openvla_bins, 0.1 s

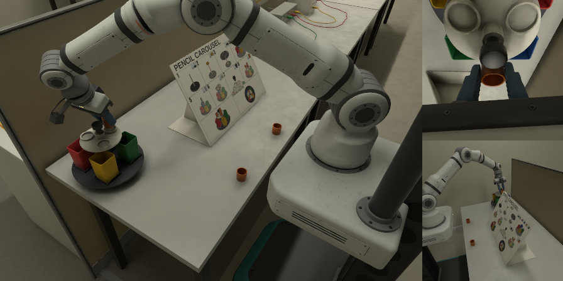R -305 -61 879, 18 44 88, -90 -28 33, 31. Base. Camera 703, -1 -75 -66

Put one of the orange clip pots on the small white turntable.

128 130 130 128 128 128 59 128 128 128
